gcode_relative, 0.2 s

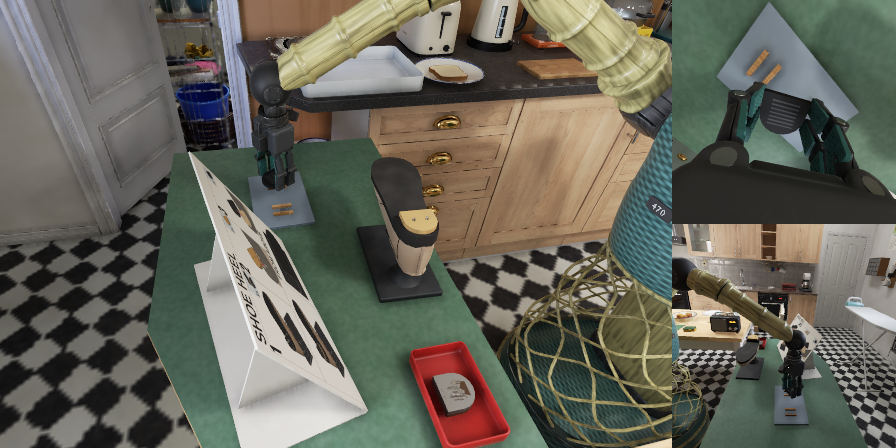R 941 -330 84, 1 -12 -99, -52 84 -11, 57. Camera 972 512 636, -16 -75 -65, -98 19 3

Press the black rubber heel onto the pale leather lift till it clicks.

G91 G1 X-23.1 Y27.6 Z30.4 A1.5 B1.0 C5.9 S45.1
